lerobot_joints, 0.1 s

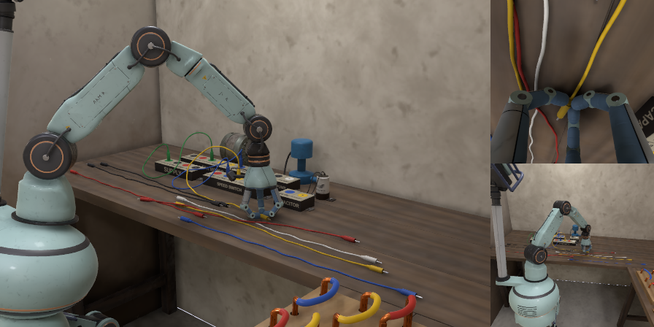R joints 41 30 96 3 43 -26, 373 -365 -2, -3 -10 -99, 96 -27 0, 5, tips 0 -14 131, 5 4 129, -8 7 130. Torso joints 134. Base. Camera -760 -1315 560, 72 64 -26, 66 -75 -1
{"j1.pos": 40.5, "j2.pos": 30.3, "j3.pos": 95.5, "j4.pos": 3.2, "j5.pos": 43.0, "j6.pos": -26.5, "grip.pos": 4, "thumb_x.pos": 0.0, "thumb_y.pos": -14.4, "thumb_z.pos": 131.0, "index_x.pos": 4.8, "index_y.pos": 4.5, "index_z.pos": 129.1, "middle_x.pos": -8.3, "middle_y.pos": 7.4, "middle_z.pos": 129.6, "t1.pos": 133.8, "forward.pos": 0.0, "left.pos": 0.0, "turn_left.pos": 0.0}

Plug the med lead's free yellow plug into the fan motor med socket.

{"j1.pos": 40.5, "j2.pos": 30.3, "j3.pos": 95.6, "j4.pos": 3.2, "j5.pos": 43.0, "j6.pos": -26.5, "grip.pos": 0, "thumb_x.pos": 0.0, "thumb_y.pos": -9.6, "thumb_z.pos": 128.8, "index_x.pos": 2.5, "index_y.pos": 0.8, "index_z.pos": 126.3, "middle_x.pos": -5.4, "middle_y.pos": 3.3, "middle_z.pos": 126.8, "t1.pos": 133.8, "forward.pos": 0.0, "left.pos": 0.1, "turn_left.pos": 0.0}
